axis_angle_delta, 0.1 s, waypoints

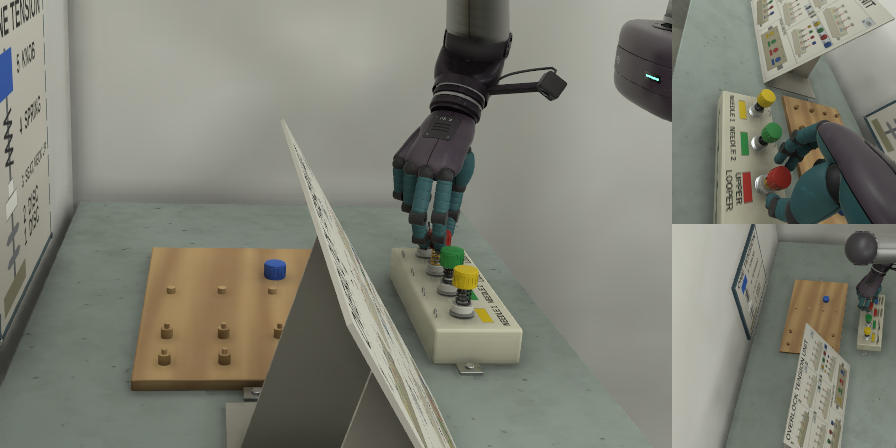R 342 0 76, 0 0 -100, 48 88 -1, 33, tips 14 22 124, 24 70 125, 6 71 125, -10 40 63, -22 40 57. Base. Camera 511 1062 423, -4 -95 -30, -100 3 5

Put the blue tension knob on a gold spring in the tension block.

position: 0.0 0.0 2.0; gripper: 3.4; thumb: 0.0 0.0 0.0; index: 0.0 0.0 0.0; middle: 0.0 0.0 0.0; ring: 0.0 0.0 0.3; little: 0.0 0.0 0.1
base: 0.0 0.0 0.0
